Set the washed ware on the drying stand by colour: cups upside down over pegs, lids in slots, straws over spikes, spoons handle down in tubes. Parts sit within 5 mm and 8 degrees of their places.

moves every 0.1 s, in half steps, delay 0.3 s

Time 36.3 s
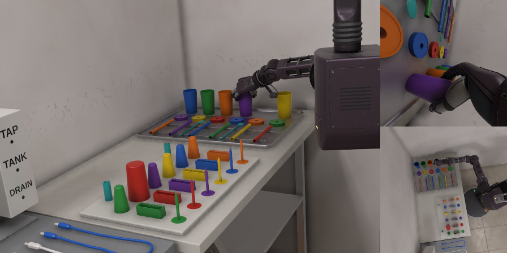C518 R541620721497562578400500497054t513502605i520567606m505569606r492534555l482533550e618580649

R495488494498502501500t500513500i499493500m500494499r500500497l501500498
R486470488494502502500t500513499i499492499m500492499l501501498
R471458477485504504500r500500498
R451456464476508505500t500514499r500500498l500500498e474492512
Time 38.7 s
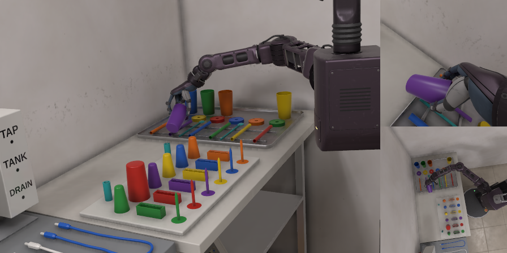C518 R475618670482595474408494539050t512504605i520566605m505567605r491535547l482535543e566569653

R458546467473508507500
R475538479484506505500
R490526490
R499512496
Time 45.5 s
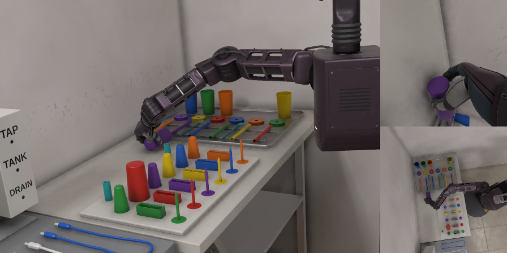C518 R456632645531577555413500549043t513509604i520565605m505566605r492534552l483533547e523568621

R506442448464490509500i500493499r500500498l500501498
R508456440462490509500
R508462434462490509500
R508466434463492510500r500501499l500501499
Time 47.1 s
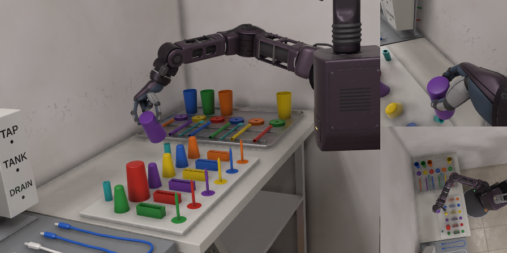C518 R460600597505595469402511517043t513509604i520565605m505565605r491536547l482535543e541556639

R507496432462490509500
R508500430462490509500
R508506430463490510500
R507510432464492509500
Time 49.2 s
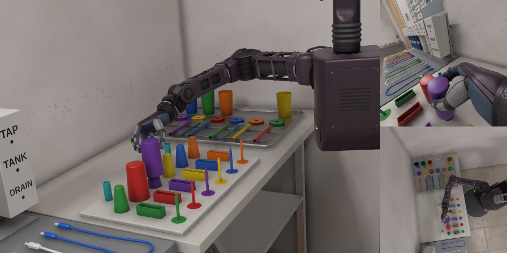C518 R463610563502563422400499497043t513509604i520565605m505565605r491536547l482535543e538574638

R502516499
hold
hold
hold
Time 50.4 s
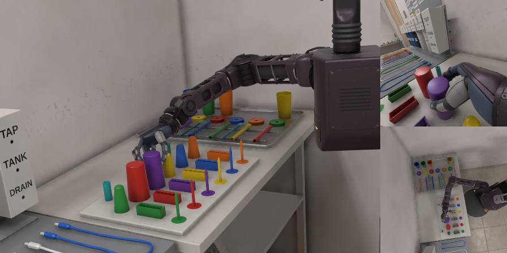C518 R463617564501563423400499498055t513504605i520571606m505571606r491536547l482535543e539577638

R570464578524510499500r500500502l500500503e583454551
R576470583528512497500r500500502
R578476584529512499500
R578482584529512499500r500500502l500500501
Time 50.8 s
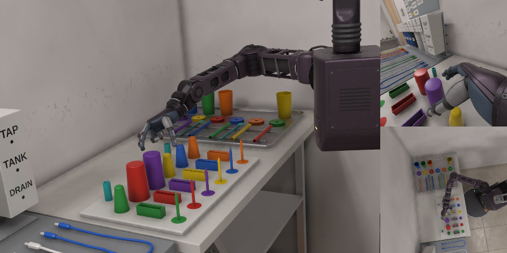C518 R470610573498570429400499502074t513496605i520583605m505583606r492534551l482534547e545572643

R579484586529510496500r500500502
R578486589530510493500
R577490587530510493500r500500502l501499501
R576492586530510493500r500500501
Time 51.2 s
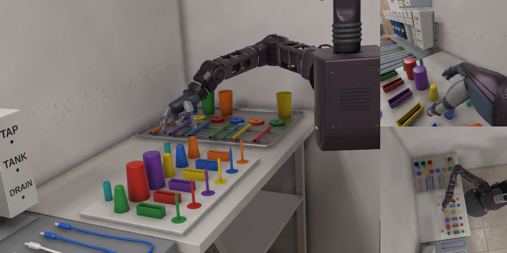C518 R485606590493582443401498510074t513496605i520583606m505583606r492534554l481534549e563567652

R577496587531510492500
R577496587531510492500
R577498587532510489500
R576498586532510489500
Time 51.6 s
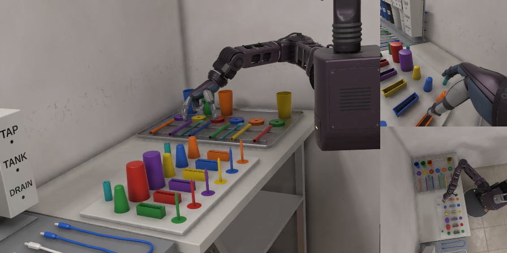C518 R500604609493592461402500517074t513496605i520583606m505583606r492534555l482533550e582568655

R576500588532510489500e576526486
R576500588530512487500e570530483
R574500587529512486500e564518482
R574500587531512485500e567496480
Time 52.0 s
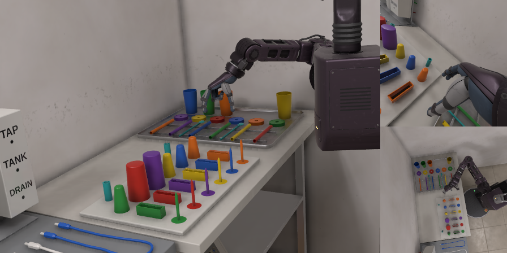C518 R515604627496598482403501525074t513496605i520583606m505583606r492534555l482533550e599572655

R576502588532512483500e568480477
R574500587531514485500
R574502587531514485500
R572504586531516485500
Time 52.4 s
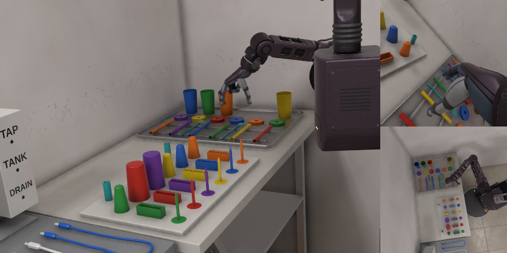C518 R532604648505600504406503534074t513496605i520583606m505583606r492534555l482533550e616574650

R573506588532516483500e554414465
R572508586531516482500
R573510588533518481500
R573514588532520483500
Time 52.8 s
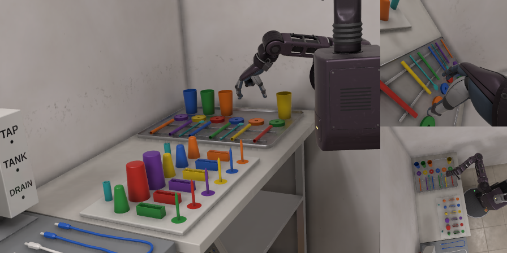C518 R545604664515597521410504544074t513496605i520583606m505583606r492534555l482533550e625573646

R570520588530520483500
R569520586530520483500
R565522581528520484500e503504498
R560520575526518485500e504510499
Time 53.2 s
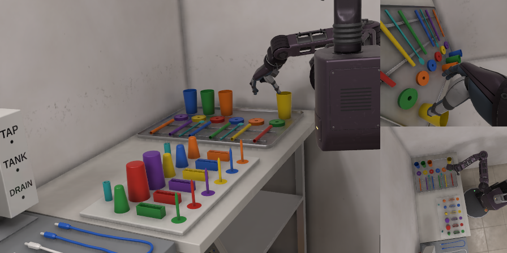C518 R562607684531586540418504557074t513496605i520583606m505583606r492534555l482533550e633559640

R547516557520514487500
R531512539516510491500
R514506519
R504502505
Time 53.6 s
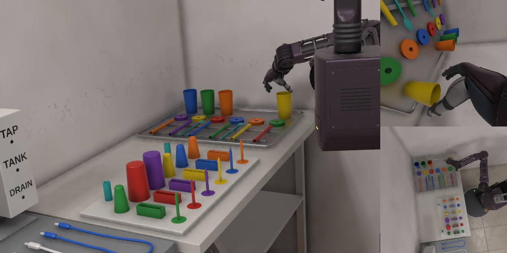C518 R574610699544576548425501566074t513496605i520583606m505583606r492534555l482533550e634560639

R499500498
hold
hold
hold
hold
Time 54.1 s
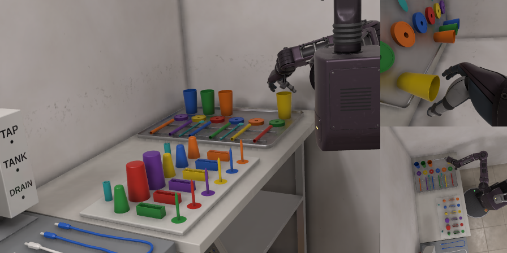C518 R577611702547572551427500568074t513496605i520583606m505583606r492534555l482533550e633560640

R496500498
R494500499
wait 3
R499512496t500504500i499496500m500496500
R499524496502502499500
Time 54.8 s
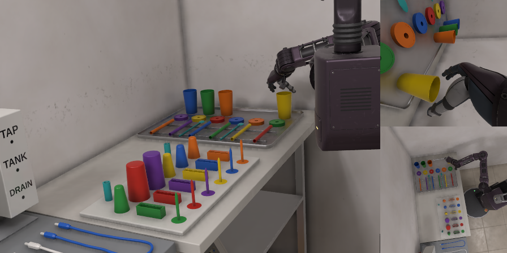C518 R576612703547572551427500568074t513496605i520583606m505583606r492534555l482533550e633560640

R498532497t499504500i500496500m500496500
R499530498t499504500i500496500m500496500
R499524498t500504500i500496500m500496500
R499518498t500504500i500496500m500496500
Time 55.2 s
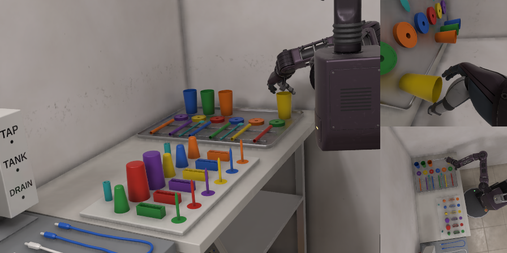C518 R576614702548572551427500569068t513499605i520579606m505580606r492534555l482533550e632561640

R498512497t500504500i500496500m500495500
Rt500504500i500496500m500495500
Rt500504500i500496500m500495500
Rt500504500i500496500m500494500
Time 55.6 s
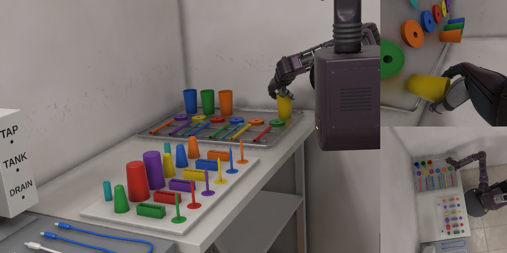C518 R576619702548572551428500569059t513503605i520575606m505575606r492534555l482533550e631562642

Rt500499500i500496500m500500499
Ri500499500
Rt500505500i500499500m500497499
Rt500512499i500497499m500494499r500500498l500500498
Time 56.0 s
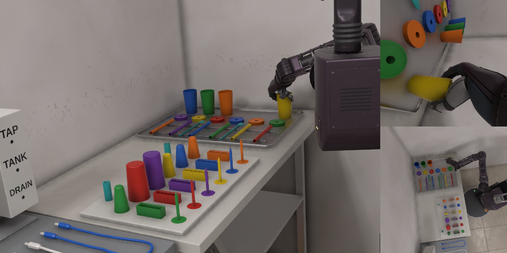C518 R576620702548572551428500569051t513506605i520569606m505570606r492534555l482533550e631562642

Rt501516499i500495499m500492499
Rt501514499i500494500r500500497l501500498
Rt501514499i499493500m500491499l501500498
R492490496498500501500t500514499r500500498
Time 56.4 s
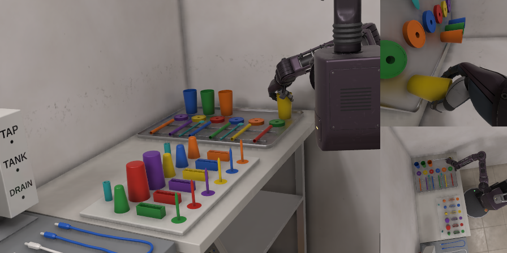C518 R576620702548572551428500569050t513507605i520569605m505570605r492533554l482533548e631562642

R484474492495498504500r500500498l500500498
R461462481490498507500
R435460469482496513500r500500498l500500498
R410464460475496516500
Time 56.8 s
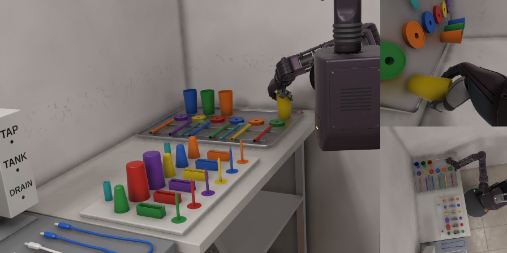C518 R576619702547572550428500569049t513507605i520569605m506569605r492533552l483533547e631562642

R401468457471496519500r500501498l500501498e459520528
R397474455471496521500e450518530
R395480453471494524500e446508528
R394490451469494523500e440502527
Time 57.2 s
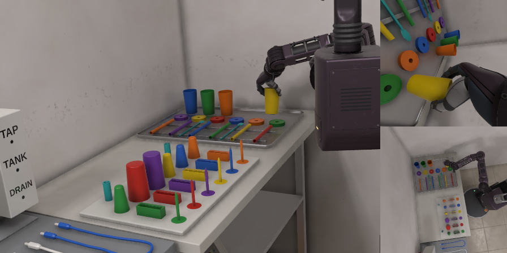C518 R562612695539582541426502567049t513507605i520569605m506569605r492533550l482533544e628562644

R394496451471494521500r500501499l500501499e437512526
R394500451471496521500
R395504453471496521500
R395508453471494521500
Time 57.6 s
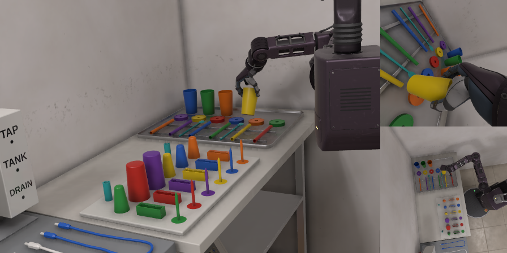C518 R541609686525594523423504564049t513507605i520569605m506569605r492534548l482534543e617564650

R395510453472494523500r499501499
R395508453472496523500
R395510453471496521500
R395512453471494521500
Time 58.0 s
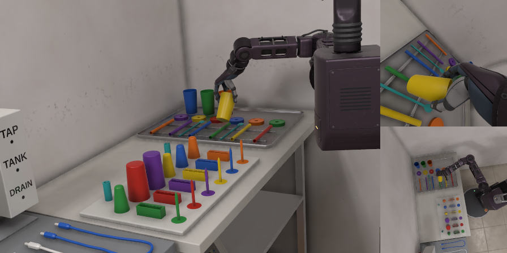C518 R520610676510599505420506560049t513507605i520569605m506569605r492535548l482535543e603567654

R398514453471494521500
R398516453472496523500
R398520453472496523500
R398524453471494524500
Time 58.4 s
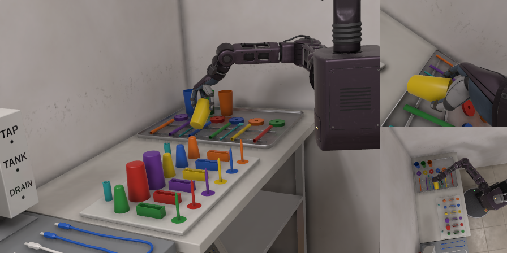C518 R496613665494598482417506555049t513507605i520569605m506569605r491536547l482535542e585572656

R401530454469494523500
R402538455471496521500
R403546457471496521500
R410548460474496522500
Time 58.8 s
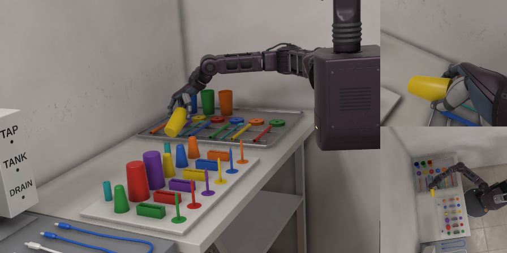C518 R475618655481590462414504551049t513507605i519569605m506569605r491536547l482535542e571577653

R421548464477496519500e430546462
R441544471482498516500
R465538483490500510500
R487528492496500505500
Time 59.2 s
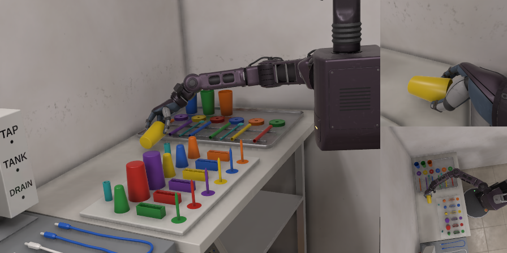C518 R458626648472580446412502548049t513507605i519569605m506569605r491536547l482535542e559584649

R498512497
hold
hold
hold
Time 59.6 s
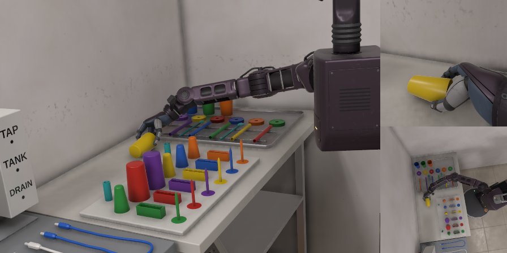C518 R452633645468574441412500547049t513507605i519569605m506569605r491536547l482535542e551591643

hold
hold
R503496498
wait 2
R503498498
hold
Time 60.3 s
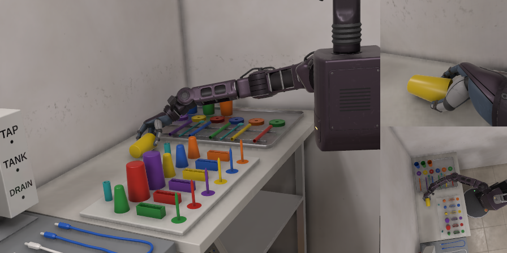C518 R452633645468574441412500548049t513507605i519569605m506569605r491536547l482535542e551591643

Rt501512499i500495499m499493498
R502498499500498500500t500504500i500498500m500497500
Rt500499500i500501500m500501500
R500498497t500497500i500503500m500503500
R500496497t500496500i500505500m500505500
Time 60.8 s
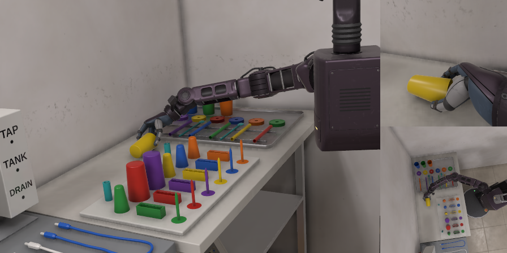C518 R452632645468574441412500548049t513507605i519569605m506569605r491536547l482535542e551591643

R500488497505500496500t500490500i500511500m500511500r500498502l500499501
R501480494512502493500t500494500i500509500m500509500r500498505l500498504
R500476493522502489500r500499504l500499503
R498476491526500485500r500500503l501499505
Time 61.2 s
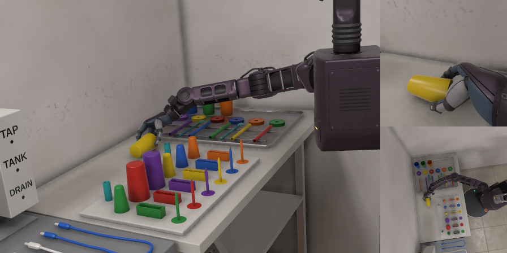C518 R452632645469574441412500547055t513504605i520572605m505572605r491536547l482535542e551591643

R496480488531500482500
R495486484534500482500r500500502l501499503
R494490482536500481500
R493494480536500481500r500500502l500500501
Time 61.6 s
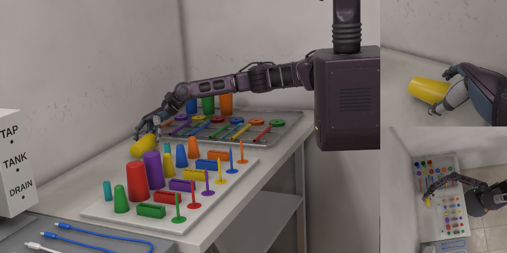C518 R452628644475584452412501547070t513498605i520580605m506581605r491534552l482533547e549584644

R491494482536500481500
R491496482536500481500r500500502e465474479
R491498482534500482500e462480476
R492498479534500482500e463482473
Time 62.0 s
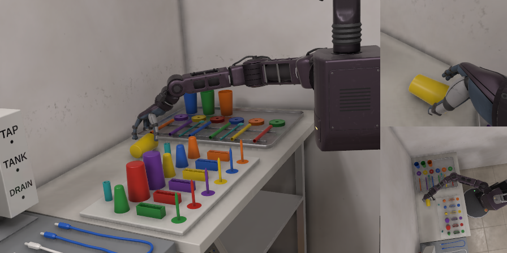C518 R451627642485595471412500548070t513498605i520581605m505581605r491534554l482532549e546581643

R492500479536500481500e465488469
R492498479536500481500
R492500479536500481500
R492500479536500481500
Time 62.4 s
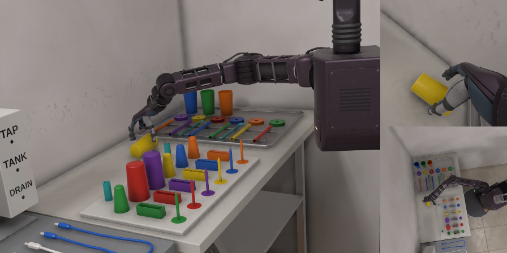C518 R449628639497600495412500548070t513498605i520581605m505581605r491534555l482533550e538577638

R493502480536500481500
R493502480534500482500
R493502480534500482500
R492502479535500479500
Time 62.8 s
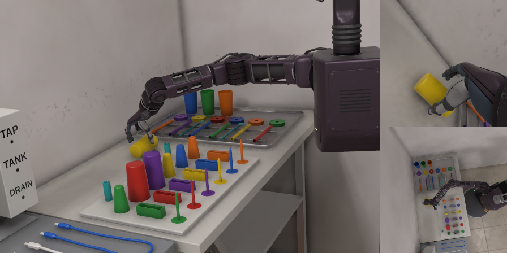C518 R448628636512597522412500548070t513498605i520581605m505581605r491534555l482533550e528575628

R493502480533500481500e462498439
R494502482530500483500e466496441
R495500486523500488500e476494451
R497500490517500492500e485502466
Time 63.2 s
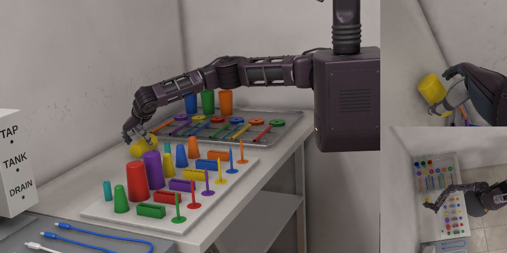C518 R446628633524587544412501548070t513498605i520581605m505581605r491534555l482533550e520576617

Re490500483
hold
R500498497502500499500
hold
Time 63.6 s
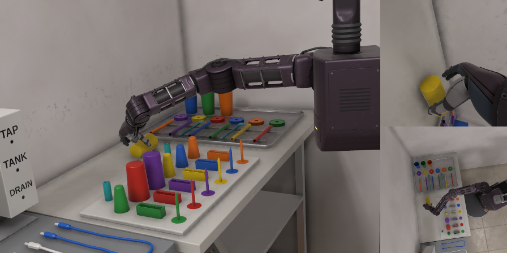C518 R445628632530578555412500548070t513498605i520581605m505581605r491534555l482533550e517575610

hold
hold
hold
hold
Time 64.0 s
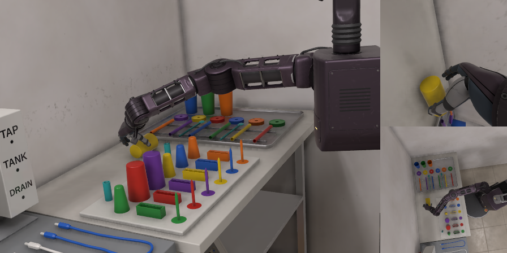C518 R445628631531576557412500548070t513498605i520581605m505581605r491534555l482533550e516575609

R502500499
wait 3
R504508499500498500500t500504500i500495500m500495500
R504518499
R504522499t500504500i500495500m500495500
R503518498501500502500t500504500i500495500m500495500
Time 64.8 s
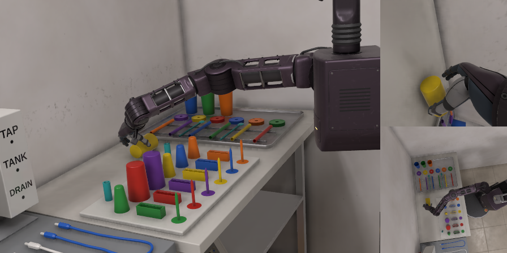C518 R445629631531576557412500548070t513498605i520580605m505581605r491534555l482533550e517575609

R502510499t500504500i500495500m500495500
R502504499t500504500i500495500m500495500
Rt500504500i500495500m500495500
Rt500504500i500495500m500495500
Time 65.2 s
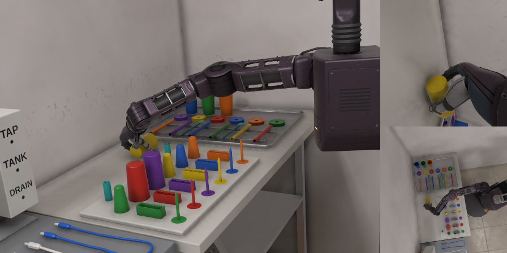C518 R446633632530576557412500547057t513504605i520573605m505574605r491534555l482533550e517578609

Rt500504500i500495500m500495500
Rt500504500i500495500m500495500
Rt500499500i501500500m500499500
Rt500506500i500499500m500498499
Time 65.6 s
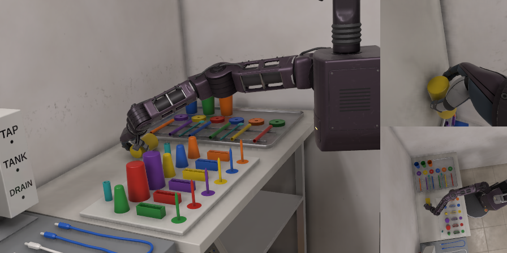C518 R446633632530576557412500547048t513508605i519568605m505568605r491534555l482533550e517578609

Rt500512499i500496500m500496499r500500498l500500498
Rt501515498i499494499m500494498l501500498
Ri499493499r500500497
Rt501514498i499491498m500491498l501501498
Rr500500498
R502486499498500501500i500492499r500500498l500500498
R502464499496498501500
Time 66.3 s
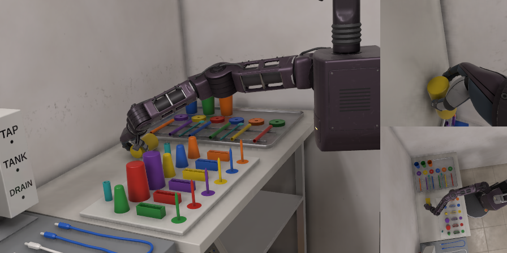C518 R446633632530576557412500547043t513510604i520565605m506566605r491534553l482533547e517578609

R504438495491498502500m499493499r500500498l500500498e509446526
R507416490484496505500e515420531
R515414479475494506500t501515498i499493499r500501498l500501498e524414539
R521428467466492508500e536422545
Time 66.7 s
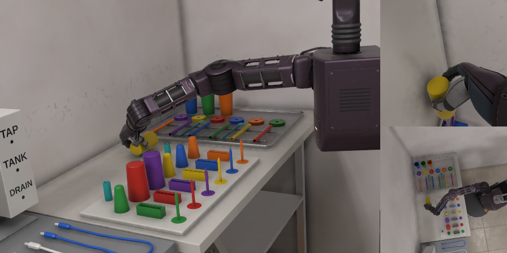C518 R446628632529578555411501546043t513509604i520565605m506565605r492534550l482533545e518573612

R526444461462490509500
R527456455460490510500r500501499l500501499
R527462455460490510500
R525466454462490509500
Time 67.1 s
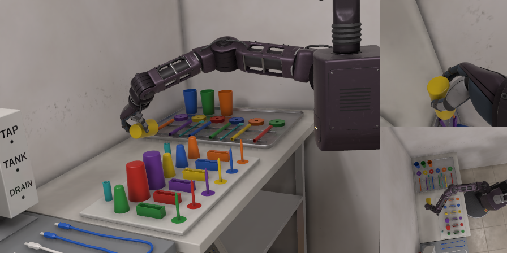C518 R448615627523588542409504542043t513509604i520565605m505565605r492534549l482534544e522560618

R527468455460490507500
R527470453460490507500t500515498r500501499
R528470454460490510500
R528470454460492510500e538498534
